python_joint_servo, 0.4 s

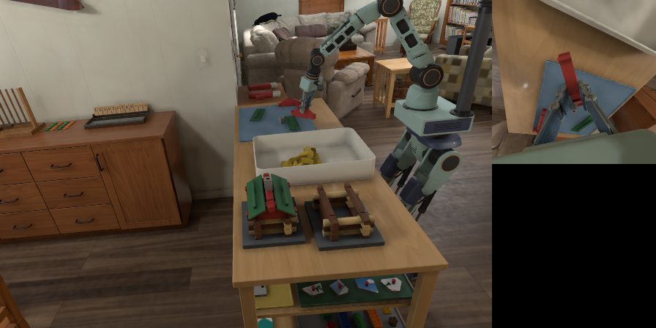R joints 1 27 -15 105 -7 36 46, 539 -176 174, 16 -24 -96, 82 58 -1, 22. Torso joints 389. Base. Camera 844 1419 764, 2 -87 -49, -100 3 -9
arm.servo_j([0.018, 0.480, -0.266, 1.830, -0.128, 0.634, 0.808])
arm.gripper.move(0.022)
torso.move(0.389)
base.move(0.000, 0.000, 0.000)

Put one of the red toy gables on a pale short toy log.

arm.servo_j([-0.170, 0.383, -0.217, 1.892, -0.173, 0.675, 0.886])
arm.gripper.move(0.000)
